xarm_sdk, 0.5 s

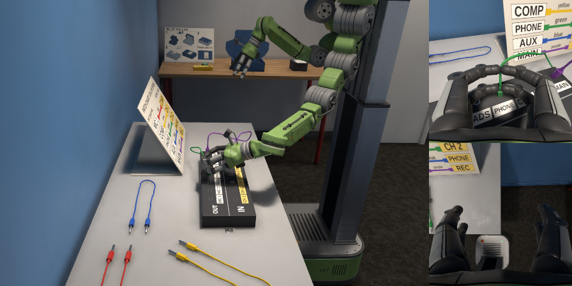R 457 -160 258, 50 5 -87, 2 -100 -5, 126, tips 18 -74 147, 18 74 147, -18 74 147, -18 -74 147. L 622 450 92, 85 -31 -43, -34 -94 2, 0, tips 18 7 131, 18 -7 131, -18 -9 131, -18 9 131. Base. Camera 660 1530 678, -6 -90 -43, -100 5 3
right.set_servo_cartesian([457.5, -159.6, 257.7, -177.0, -29.8, -0.4])
right.set_gripper_position(850)
right.move_thumb(18.4, -73.9, 146.6)
right.move_index(18.4, 73.7, 146.7)
right.move_middle(-18.4, 73.7, 146.7)
right.move_ring(-18.4, -73.7, 146.7)
left.set_servo_cartesian([622.0, 449.8, 92.5, 177.5, -64.4, -17.4])
left.set_gripper_position(0)
left.move_thumb(18.4, 6.9, 130.9)
left.move_index(18.4, -7.3, 131.3)
left.move_middle(-18.4, -9.0, 130.7)
left.move_ring(-18.4, 8.8, 130.8)
base.move(0.0, 0.0, 0.0)

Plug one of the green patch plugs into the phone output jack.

right.set_servo_cartesian([457.5, -159.3, 257.7, -177.0, -29.8, -0.4])
right.move_thumb(18.4, -73.8, 146.7)
right.move_index(18.4, 73.6, 146.7)
right.move_middle(-18.4, 73.6, 146.7)
right.move_ring(-18.4, -73.6, 146.7)
left.set_servo_cartesian([619.8, 449.8, 89.2, 176.8, -64.0, -16.8])
left.set_gripper_position(118)
left.move_thumb(18.3, 17.0, 130.5)
left.move_index(18.4, -16.3, 130.8)
left.move_middle(-18.4, -17.3, 130.4)
left.move_ring(-18.4, 17.0, 130.4)
base.move(0.0, -0.1, 0.0)
